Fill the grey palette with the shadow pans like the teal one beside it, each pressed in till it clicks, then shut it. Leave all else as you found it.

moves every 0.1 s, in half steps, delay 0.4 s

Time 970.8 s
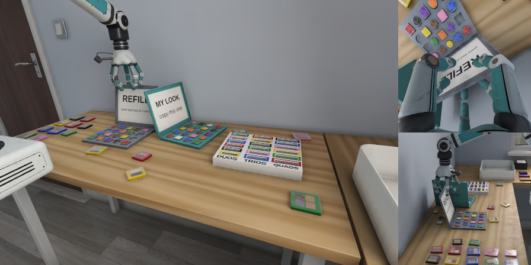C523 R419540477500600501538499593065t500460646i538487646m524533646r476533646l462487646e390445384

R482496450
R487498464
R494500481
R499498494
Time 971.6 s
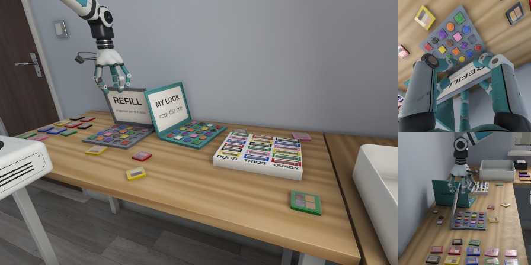C523 R412538461500600501538499593065t500460646i538487646m524533647r476533646l462487646e385438369

R499448494
R501458494
R501476496
hold
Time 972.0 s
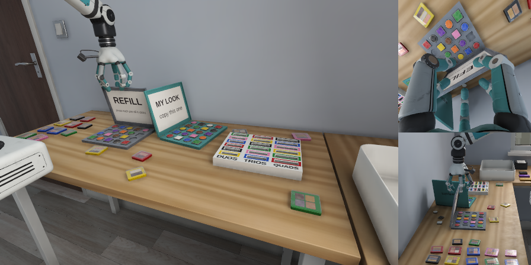C523 R413534463500600500538500593065t500460646i538487646m524533647r476533646l462487646e386438370

hold
hold
R501500504500512500500t500501500i499500500m499499500r500499500l501501500
R503502514500526500500t500505500i496501500m497496500r502496500l504502500
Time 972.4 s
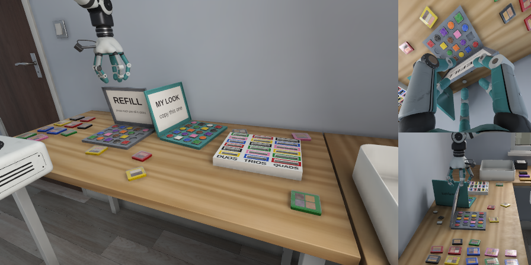C523 R413528463500600500538500593065t500460646i538487646m524533647r476533646l462487646e385438368

R504504520500532500500t500508500i493502500m495493500r504494500l507503500
R502504520500534500500t500510500i490503500m494491500r506492500l510503500
R502504520502536500500t500505500i491503500m497496500r506492500l506502500
R504504522502538500500t500505500i496502500m497496500r503497500l504501500
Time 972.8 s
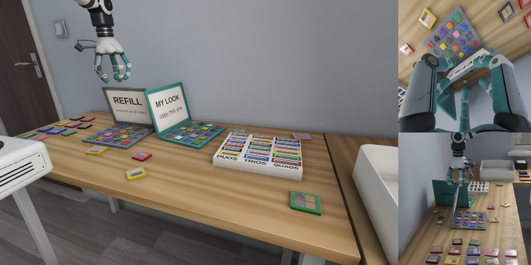C523 R413529464500600500546500589063t500461646i537488646m523532647r476532646l463488646e385438370

R504502522500536502500t500501500m500499500r501499500l501500500
R504504522500536502500t500507497i491503496m494491496r505493496l510503496
R504504522500536500500t500501500i499500500m499499500r500499500l501500500
R504504520500536500500t500501499i498501499m498498499r501498499l502501499
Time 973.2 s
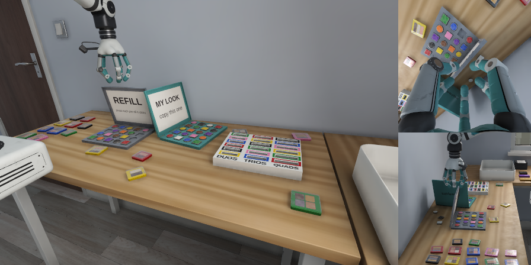C523 R413530469501600501568499573044t500470646i528491646m518525647r482524646l471491646e386440374

R504504520502536500500t500508497i490503495m493491495r507491495l510503495
R504504522502536500500t500498501i502499501m501501501r499502501l498499501
R504504522500536500500t500503499i495502498m497495498r503496498l505502498
R504506522500536500500t500495503i507498504m504506504r496505504l494498504
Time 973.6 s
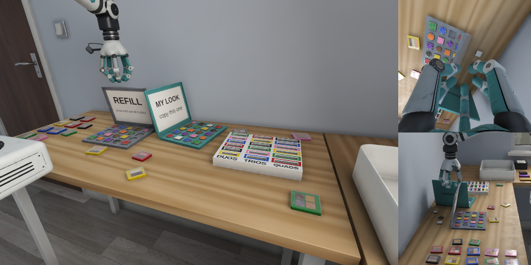C523 R414531474500600500585500553037t500473645i525492645m515521645r484522645l475492645e388443379

R504510520500536500500
R504514520502536500500
R504518522502536500500i502499501
R504524522500534502500m501501500
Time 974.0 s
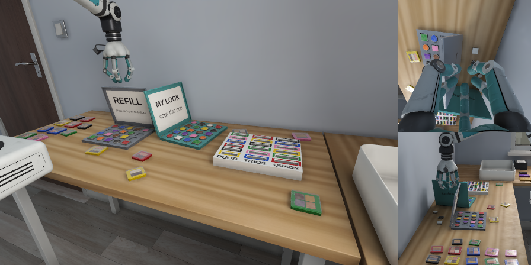C523 R415533480500600500596500528030t500476645i521493644m513518644r487519644l478493644e389445384

R506530521500534502500
R506538519500536500500
R506554519502534500500
R506568519502532500500
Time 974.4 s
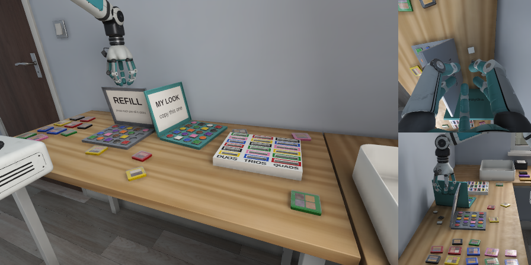C523 R415537485500600500600500501038t500473647i526492647m516522647r484522647l474491647e390449389

R507576513500526500500
R508578509500518500500
R507578503502510500500
R506574499502504500500
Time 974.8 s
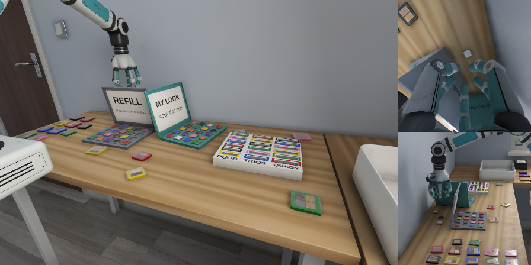C523 R416548489500600500597500476039t500472647i526491647m516523647r484522647l474491647e391454395

R504572497
R504570497
R504558497
R504542497
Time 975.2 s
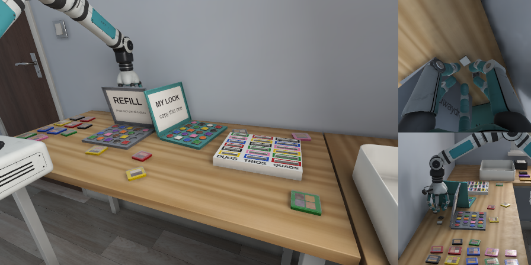C523 R417565491500600500594500467039t500472647i526491647m516523647r484522647l474491647e393459401

R504522497
hold
hold
hold
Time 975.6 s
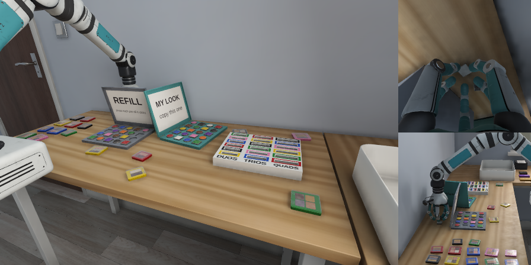C523 R418579491500600500594500467039t500472647i526491647m516523647r484522647l474491647e395464405

R502504498t500504500i497501500m498497500r502497500l504501500
R502512498t500506500i495502500m497495500r503496500l505502500
R502518498t500506500m497495500r503495500l505502500
R502518498t500506500i495502500m497495500r503495500l505502500
R502510498t500501500i495502500m499499500r501499500l505502500
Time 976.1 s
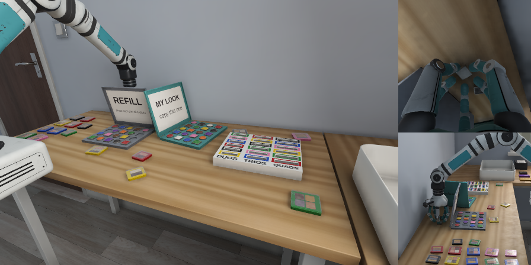C523 R418579491500600500594500467039t500473647i526492647m516523647r484522647l474491647e395465406

Ri495501500l501500499
Rt500504498i497501498m497496498r503496498l504501498
Rt500508497i494502496m495492496r505492496l508502496
Rt500507497
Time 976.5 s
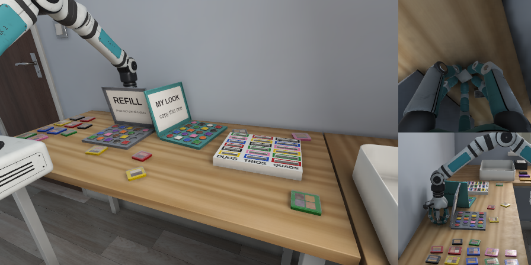C523 R418582491500600501594500467029t500478648i521494647m513519648r487519647l479493647e395466407

hold
R502502498r504493497
R500494498
R490474502500498500500
R477456509500494500500
R454458525502482500500
